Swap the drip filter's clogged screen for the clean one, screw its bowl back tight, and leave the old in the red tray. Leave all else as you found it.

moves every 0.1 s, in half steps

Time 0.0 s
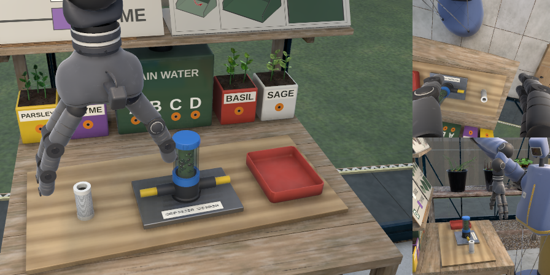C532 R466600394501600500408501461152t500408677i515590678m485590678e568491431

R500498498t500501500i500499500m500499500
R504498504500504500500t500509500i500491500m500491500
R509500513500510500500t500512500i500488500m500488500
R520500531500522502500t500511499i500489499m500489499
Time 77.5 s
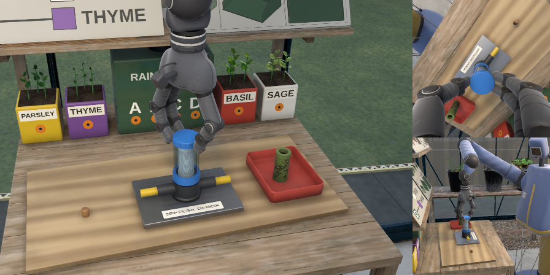C532 R493619443500600500424501565041t500468676i515531678m485532678e599508457

hold
hold
R500496502502498500500t500515496i500489497m500488497
R500496502502494500500t500504499i500497499m500497499
R500498500500492500500t500499500i500501500m500501500
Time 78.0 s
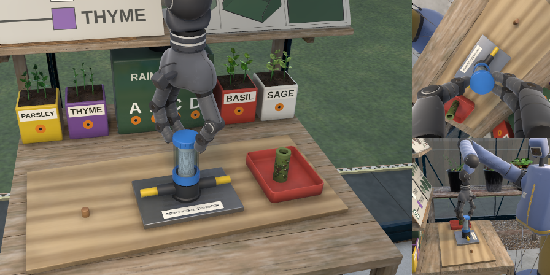C532 R493619443500600500423500564043t500467676i515532678m485533678e598508457

R500498500500490500500t500498500i500502500m500503500
R500498500500478500500t500497500i500503500m500503500
R498498500500460500500t500496500i500505500m500505500
R498498498500434500500t500495500i500505500e501484490
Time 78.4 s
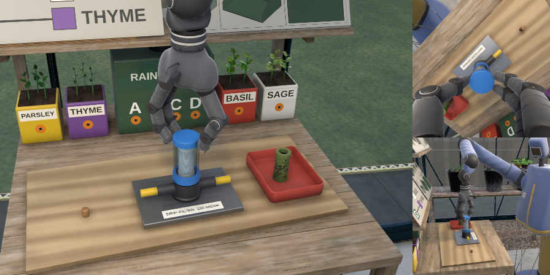C532 R493619444500600500414501551049t500464676i515535678m485536678e599507457

R498496498502414500500t500497500
R500496498502402502500e499474482
R500498498500400500500
R498496500500398500500e497474480
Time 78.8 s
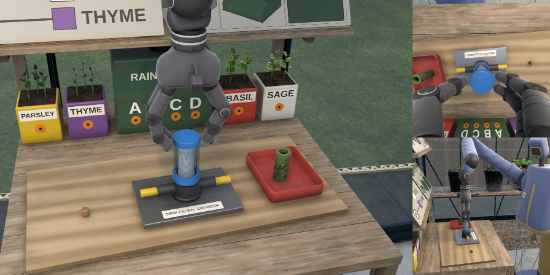C532 R493619444500600500403500476055t500461676i515539678m485539678e598501453

R498498500500398500500
R498496498502398500500e496472478
R498498498502400500500e496470476
R498496498500400500500
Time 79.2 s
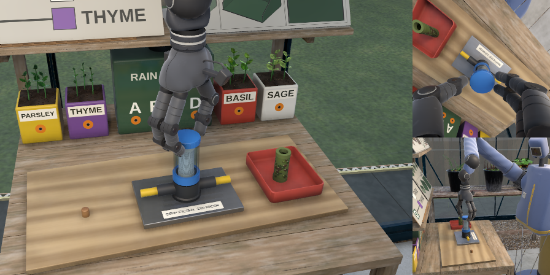C532 R493619444500600500446500416055t500461676i515539678m485539678e597495447

R498498498500398500500e494474477
R498498498500400502500
R498498496502400502500e492472473
R498496498502400500500
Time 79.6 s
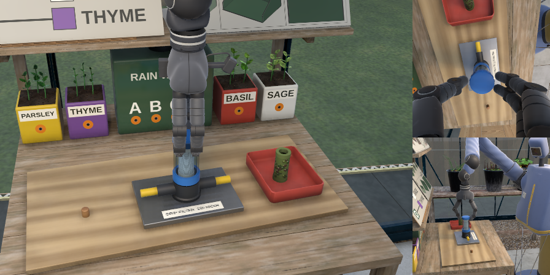C532 R492619444500600500517500402055t500461676i515539678m485539678e596489442

R496496498502398500500e486472467
R496498498500398500500
R498498496500400500500e488474469
R498496498500400502500
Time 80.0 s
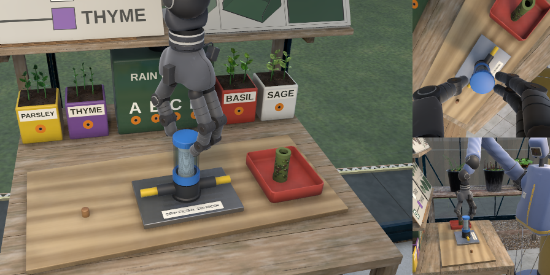C532 R492619444500600500580500440055t500461676i515539678m485539678e593482434

R498496496502400502500
R498496496502398500500e483472463
R498498496500396500500
R498498496500396500500e481474461
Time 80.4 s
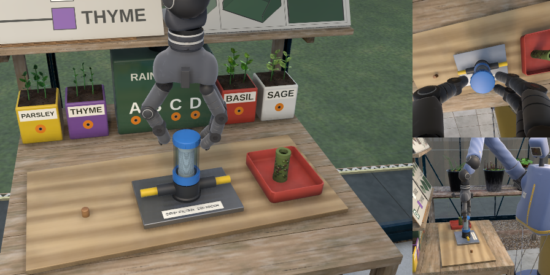C532 R492619444500600500599500512055t500461676i515539678m485539678e590476426

R500498498502396500500
R500496496502408500500e490486475
R500496496500432500500e505508514
R500498498500460500500e514518531
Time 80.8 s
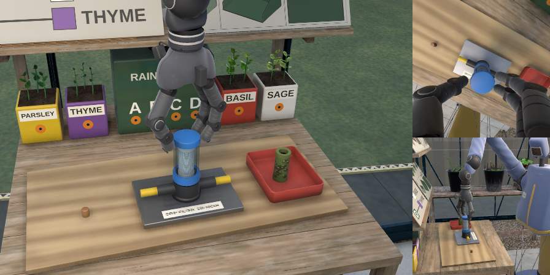C532 R492619444500600500578499563055t500461676i515539678m485539678e588473421

R500500498500482500500
R500500496500496500500
hold
hold
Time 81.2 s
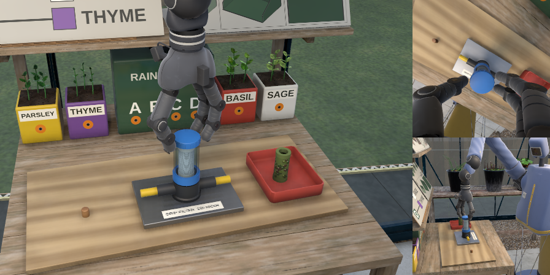C532 R492619444500600500573500569055t500461676i515539678m485539678e590474424

R498498498
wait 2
R498498498
hold
R498498498
R498498498
Rt500503500i500497500m500497500
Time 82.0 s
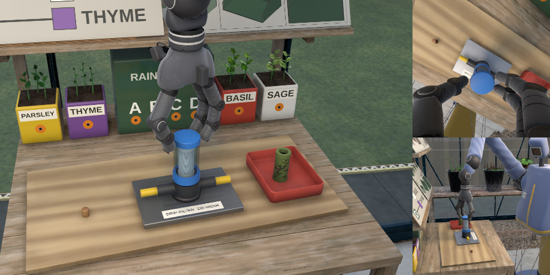C532 R492619444500600500573500569055t500461676i515539678m485539678e589474424

Rt500511500i500489500m500488500
Ri500489500m500488500
Rt500511500i500489500m500488500
Rt500503499i500499499m500496498
Rt500512496i500492497m500490496
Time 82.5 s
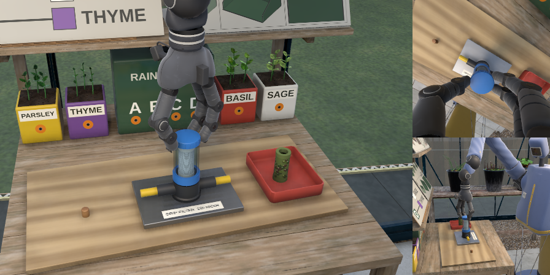C532 R492619444500600500573500569043t500467677i515532679m485533679e589474424

Rt500521492i500485495m500483494
Rt500524491i500482495m500480494
R498498498500502500500t500524492i500482495m500479494
R498498498500514500500
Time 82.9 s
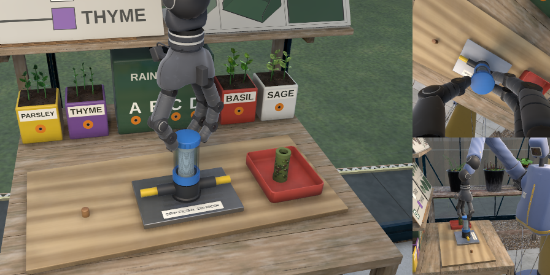C532 R492619444500600500574500567041t500469676i515531678m485533678e589474424

R498498498500532500500i500482495
R498498498500562500500
R498498500500590500500
R500498500500604500500e513532541
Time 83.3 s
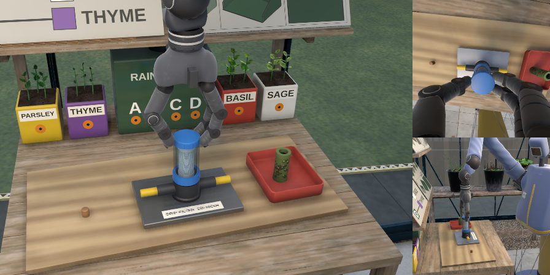C532 R492619444500600500597500523041t500469676i515531678m485533678e591478429

R500498498500604500500
R498498498498604500500e511532539
R498498498498604500500
R498498498500604500500
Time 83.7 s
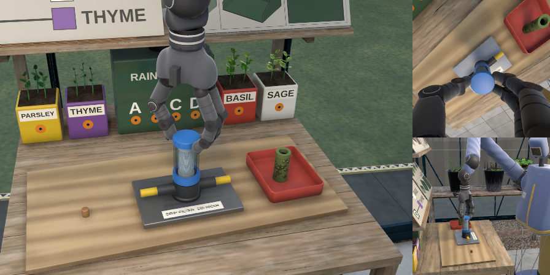C532 R492619445500600500590500457041t500469676i515531678m485533678e594484437

R498498496500604500500e507534537
R498498496500604500500
R496498496500600500500
R496498496500600500500e506534528
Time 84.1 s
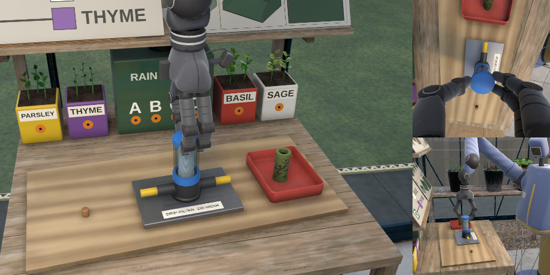C532 R492619445500600500526500404041t500469676i515531678m485533678e597491444

R496498496498598500500
R496498496500598500500e504532526
R496498498500598500500
R496498496500600500500e502532526
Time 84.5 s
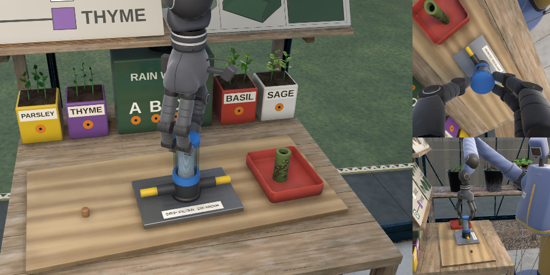C532 R493619444500600500455500411041t500469676i515531678m485533678e598498450

R496498498498600500500
R494498498500600500500e502530524
R494498498500598500500
R496498498500592500500e503528518
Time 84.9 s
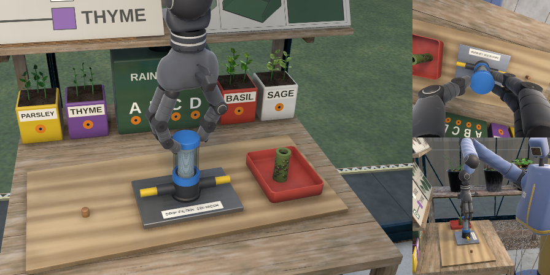C532 R493619444501600500407501464040t500468676i515531678m485532678e598504454

R496498498500580502500e503518512
R496498500500562502500e500492494
R496498500500548500500e499486490
R496498500500542500500
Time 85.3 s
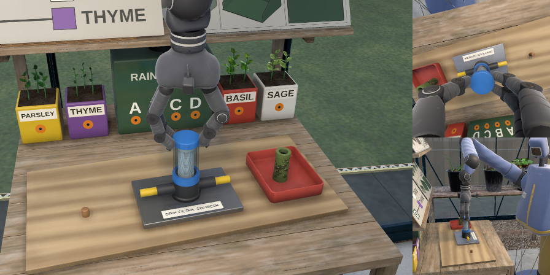C532 R493619444501600500400501506041t500468676i515531678m485532678e598503454

R496498500500540502500
R498498500500536502500
R498498500500530500500e500506506
R496498500502518500500
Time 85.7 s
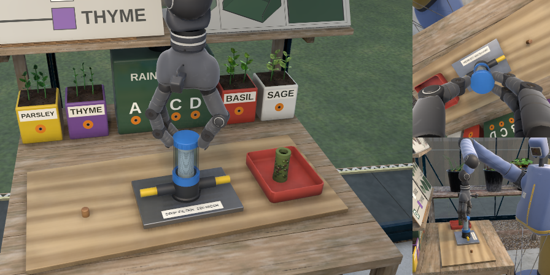C532 R493619444500600499404501528040t500468676i515531678m485532678e598505455

hold
hold
R498498498500502500500t500517495i500488497m500486497
R498498498500500500500t500505499i500496499m500496499
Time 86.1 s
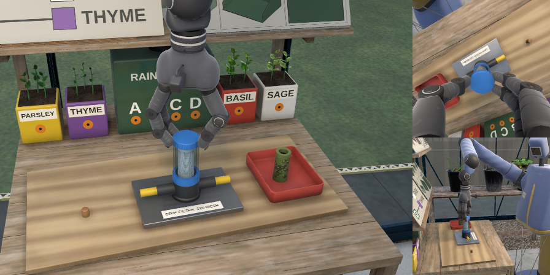C532 R493619444500600500404500528041t500468676i515531678m485532678e598505455

Rt500499500i500501500m500501500
R498496498t500498500i500502500m500502500
R498496498t500497500i500503500m500503500
R498494498t500496500i500504500m500504500
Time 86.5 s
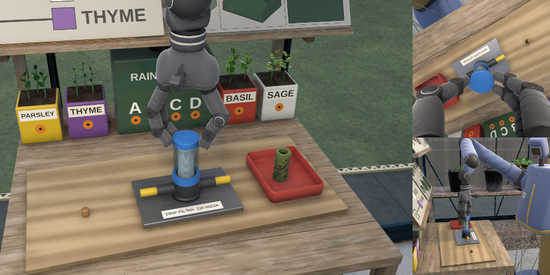C532 R492619444500600500404500528046t500465677i515533678m485534678e598505455

Rt500487500i500513500m500512500
R498492498t500483500i500516500m500515500
R498486498t500487500
R500476496m500507500
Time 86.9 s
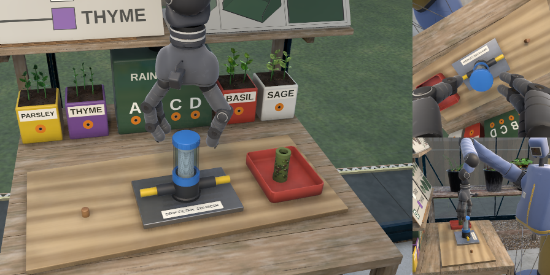C532 R492617444500600500404500529077t500449677i515549678m485548678e599504455

R500458496
R501440492e510452467
R504424478e514430449
R507420460e517438453
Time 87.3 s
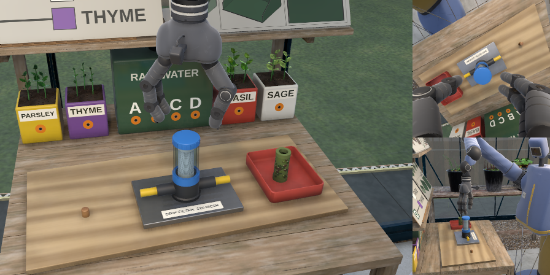C532 R493606442500600500404500529079t500448677i515550678m485550678e601494448

R511434453e516460469
R511452453e515474481
R509470463
R506482474
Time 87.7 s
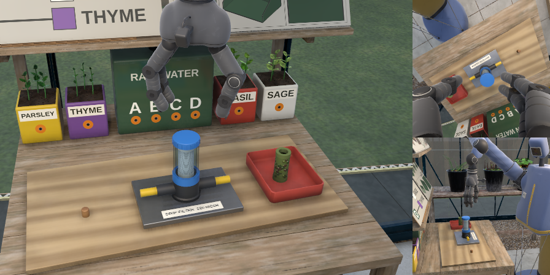C532 R496595433500600500404500529079t500448677i515550678m485550678e604487442

R501492486
hold
hold
hold
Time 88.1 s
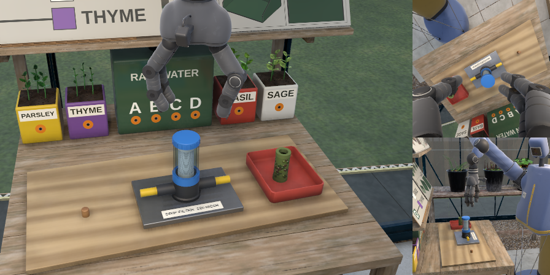C532 R496594432500600500404500529079t500448677i515550678m485550678e604487442

hold
hold
hold
hold
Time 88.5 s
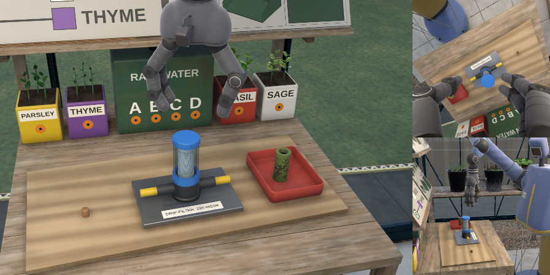C532 R496594432500600500404500529079t500448677i515550678m485550678e604487442

done
